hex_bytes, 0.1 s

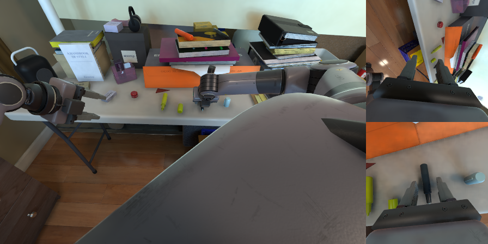R 88 461 555, 2 79 61, 100 0 -4, 48. L -251 315 353, 30 71 63, 36 -70 62, 50. Camera 488, 0 73 68, 100 0 0

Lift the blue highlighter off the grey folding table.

7F880180F8008008007C980080080080080080077E
